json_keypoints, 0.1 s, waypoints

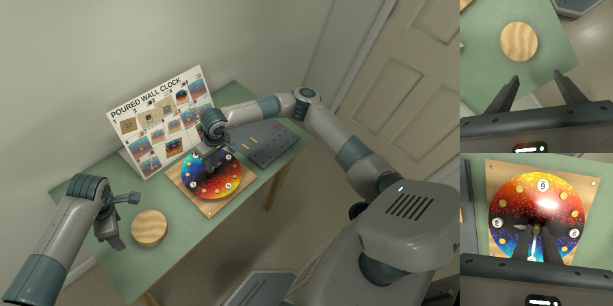R 600 -116 61, 0 0 -100, 4 100 0, 23. L 586 286 155, 0 0 -100, -90 44 0, 80. Base. Camera 198 318 980, 35 -47 -81, -73 -68 8
{"right": {"points": [600.3, -115.7, 180.8, 599.3, -137.4, 60.9, 600.9, -94.6, 60.8]}, "left": {"points": [586.1, 286.3, 274.6, 541.1, 307.9, 154.6, 631.1, 264.2, 154.7]}, "base": [0.0, 0.0, 0.000]}

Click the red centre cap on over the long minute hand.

{"right": {"points": [600.3, -115.5, 195.8, 599.3, -137.4, 75.9, 600.9, -94.6, 75.7]}, "left": {"points": [586.6, 285.8, 274.7, 540.9, 307.5, 155.0, 631.0, 264.1, 154.5]}, "base": [-0.5, 0.0, 0.000]}
